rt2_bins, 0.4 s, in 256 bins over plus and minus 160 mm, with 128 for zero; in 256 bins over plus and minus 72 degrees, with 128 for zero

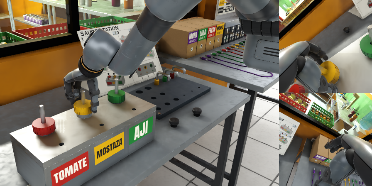R 432 -395 466, -1 0 -100, 90 -43 -1, 96, tips 17 -13 122, 29 106 123, 6 107 125, -18 107 121. L 479 400 160, 0 -1 -100, -99 10 0, 67, tips 17 -5 124, 27 -88 125, 6 -88 125, -13 -40 67. Base. Camera -67 907 543, 51 -74 -43, -82 -58 3

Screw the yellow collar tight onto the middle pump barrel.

0 128 128 128 128 128 128 0 128 128 128 128 128 128 128 128 128 128 128 128 129 128 129 128 128 167 78 128 128 128 128 128 128 128 128 128 128 128 128 128 128 128
